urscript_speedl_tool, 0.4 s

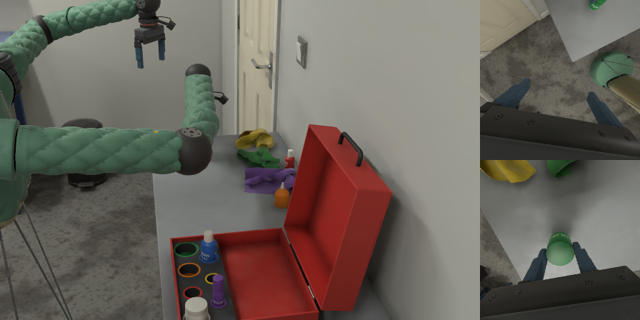R -133 754 1700, 0 100 0, 17 0 -99, 49. L -313 548 1892, 0 100 0, -50 0 -86, 110. Base. Camera 831, 0 45 90, 100 -1 0

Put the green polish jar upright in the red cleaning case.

speedl(in_tool([-0.030, 0.133, -0.059, 0.00, 0.00, 0.00]), a=5) # right
rq_move(152) # right
speedl(in_tool([-0.001, 0.000, 0.000, 0.00, 0.00, 0.00]), a=5) # left
rq_move(0) # left
set_base([0.000, 0.000, 0.000])
